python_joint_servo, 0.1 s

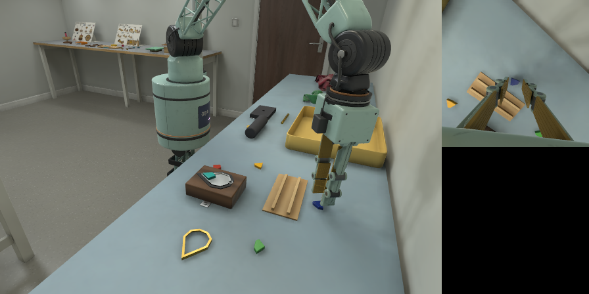R joints 35 52 83 -1 45 114, 766 -518 53, -1 0 -100, 53 -85 0, 42. Torso joints 162. Camera 759 -1137 462, -38 81 -46, 90 43 2
arm.servo_j([0.610, 0.908, 1.456, -0.011, 0.783, 1.982])
arm.gripper.move(0.042)
torso.move(0.162)

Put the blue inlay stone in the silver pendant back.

arm.servo_j([0.612, 0.904, 1.465, -0.006, 0.771, 1.976])
